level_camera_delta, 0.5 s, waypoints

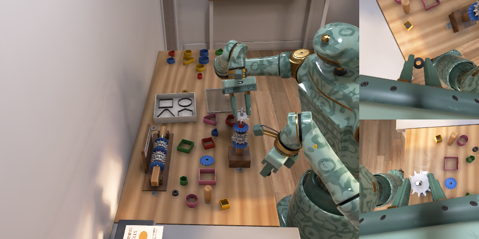R 174 702 932, 8 84 -54, -99 -1 -15, 37. L 214 733 688, -25 94 23, 64 -1 77, 21. Base. Camera 937, -4 61 79, 100 6 0

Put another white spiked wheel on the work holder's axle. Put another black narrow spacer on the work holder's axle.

R500527500499500500534 L500500500500500500479 B500500500
